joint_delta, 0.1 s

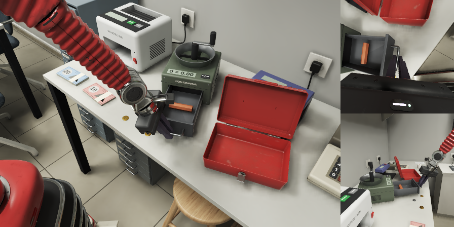R joints 64 25 123 3 6 -135, 267 -512 795, 19 -39 -90, -89 31 -32, 9. Camera -362 -480 1479, 73 -4 -68, -6 -100 0

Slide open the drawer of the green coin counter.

R501500494483511518491
